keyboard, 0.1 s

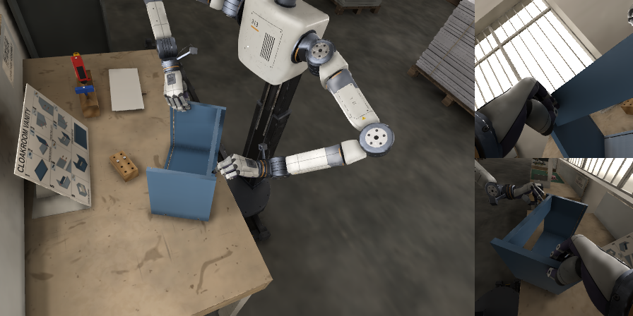R -69 773 885, 45 89 -2, -6 1 -100, 10, tips 15 32 124, 21 57 125, 4 57 125, -12 57 122, -28 57 109. L 59 789 585, -83 53 -19, 52 85 11, 0, tips 21 -44 80, 17 -49 125, 6 -43 74, -10 -40 66, -23 -39 59. Base. Camera 1888, 13 76 63, 99 -16 0

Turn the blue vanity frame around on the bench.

R> d9 s4 e2 x10 L> a3 s8 e1
